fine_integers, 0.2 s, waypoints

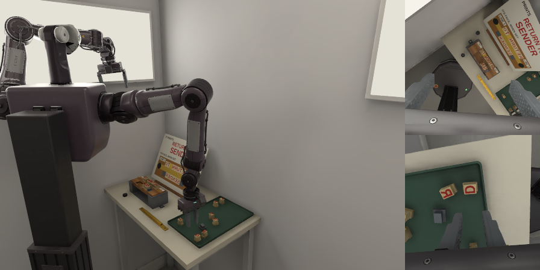R 73 -471 76, 0 0 -100, -65 76 0, 28. L 452 -43 612, 13 -9 -99, 9 -99 10, 110. Base. Camera -885 -577 738, 96 6 -28, 6 -100 -1
7264,-47147,7596,10846,-29479,58,2837,45158,-4250,61249,30365,1469,1919,11000,0,0,0

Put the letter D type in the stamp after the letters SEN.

4381,-49841,5542,10723,-29504,1,2837,45131,-4252,61256,30373,1469,1927,11000,1,6,8
